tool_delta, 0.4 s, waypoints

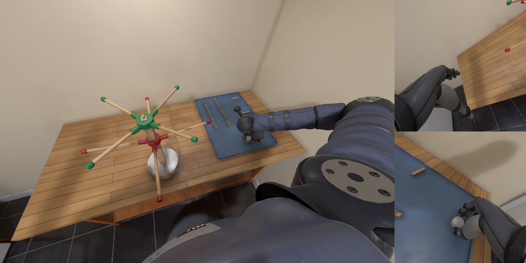R 284 590 426, -4 99 14, 95 0 30, 24, tips 16 25 125, 21 65 126, 4 64 126, -10 40 66, -22 39 60. L -519 272 48, 0 100 0, 42 0 -91, 96, tips 15 12 123, 21 -106 124, 4 -106 125, -13 -107 122, -28 -104 102. Base. Camera 627, 0 78 62, 100 0 0

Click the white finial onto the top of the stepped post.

R501500494500500500485t500516496i499491498m500494497r500500500l501500499 L500500500 B500500500
